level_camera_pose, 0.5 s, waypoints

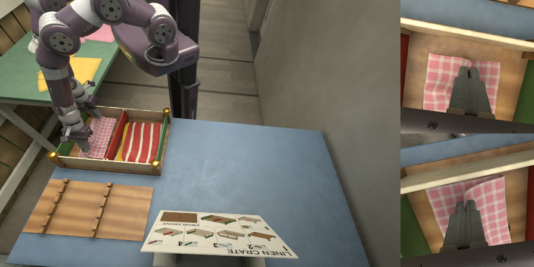R -477 765 599, 16 99 0, 99 -16 -6, 2. L -471 766 407, 2 96 -29, -100 4 6, 2. Base. Camera 1644, 5 83 55, 100 -6 0
R381691400516599500599484494002 L382692352502596471400504506002 B500500500

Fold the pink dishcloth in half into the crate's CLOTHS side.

R376696400517598500598483494000 L378696352502596471400504506000
